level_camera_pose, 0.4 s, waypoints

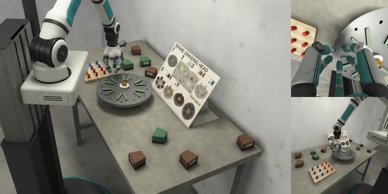R -163 954 1601, 0 100 -1, -8 -1 -100, 38, tips 0 -27 146, 25 -8 146, 16 22 146, -16 22 146, -26 -8 147. Base. Camera 1082, 1 58 81, 100 -2 0
R459738650500600499492499400038t500500500i500500500m500500500r500500500l500500500 B500500500

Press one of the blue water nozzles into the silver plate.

R441742682500600500515500401038t500499500l501500500
